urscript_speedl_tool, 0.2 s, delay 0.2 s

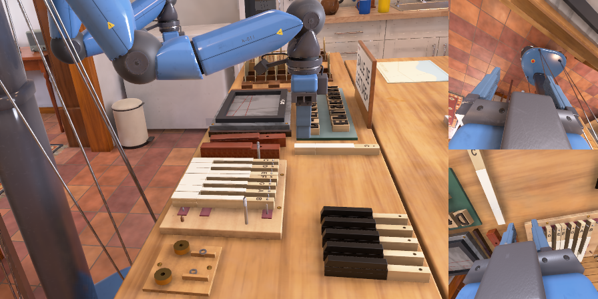R 142 322 749, -1 100 0, -18 -1 -98, 35. L -186 284 1236, 0 100 0, 17 0 -99, 94. Base. Camera 1294, -4 43 90, 100 9 0

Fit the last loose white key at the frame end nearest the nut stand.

speedl(in_tool([0.095, -0.109, 0.068, 0.00, 0.00, 0.00]), a=5) # right
rq_move(160) # right
speedl(in_tool([0.000, 0.000, 0.000, 0.00, 0.00, 0.00]), a=5) # left
rq_move(0) # left
set_base([0.000, 0.000, 0.00])
